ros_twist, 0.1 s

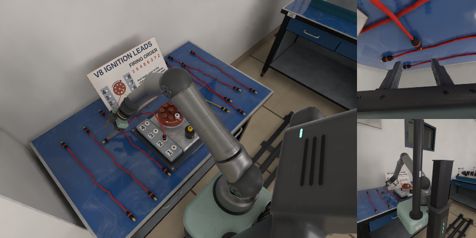R 653 184 870, 25 68 -69, -94 34 -1, 55. Base. Camera 25 321 1768, 40 -40 -82, -70 -71 0

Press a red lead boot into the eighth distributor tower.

twist: {linear: {x: 0.000, y: 0.000, z: 0.000}, angular: {x: 0.00, y: 0.00, z: 0.00}}
gripper: {position: 0.055}
cmd_vel: {linear: {x: 0.000, y: 0.000}, angular: {z: 0.00}}
